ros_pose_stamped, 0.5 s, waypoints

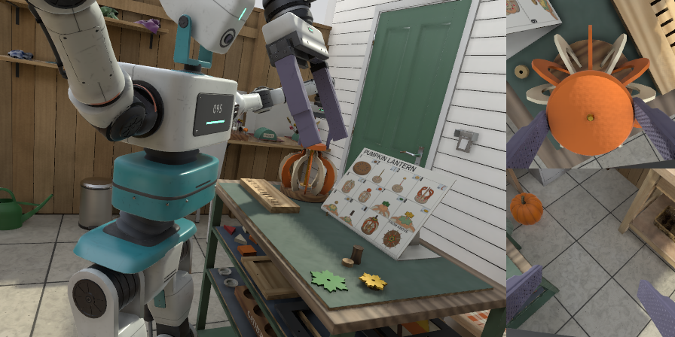R 442 -251 401, 49 -9 -87, -17 -99 0, 128. L 284 745 240, 0 1 -100, -95 -33 0, 109. Base. Camera 503 -783 459, -29 93 -24, 93 33 16
right_pose: {position: {x: 0.4416, y: -0.2511, z: 0.4013}, orientation: {x: 0.962, y: -0.082, z: 0.258, w: 0.024}}
right_gripper: {position: 0.1280}
left_pose: {position: {x: 0.2835, y: 0.7454, z: 0.2397}, orientation: {x: -0.814, y: 0.581, z: 0.001, w: 0.004}}
left_gripper: {position: 0.1092}
base: {forward: 0.0000, left: 0.0000, turn_left: 0.000}

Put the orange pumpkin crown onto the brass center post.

right_pose: {position: {x: 0.4413, y: -0.2515, z: 0.4016}, orientation: {x: 0.962, y: -0.082, z: 0.258, w: 0.024}}
left_pose: {position: {x: 0.2833, y: 0.7451, z: 0.2352}, orientation: {x: -0.814, y: 0.581, z: 0.002, w: 0.005}}
left_gripper: {position: 0.0992}
base: {forward: 0.0001, left: -0.0001, turn_left: 0.000}
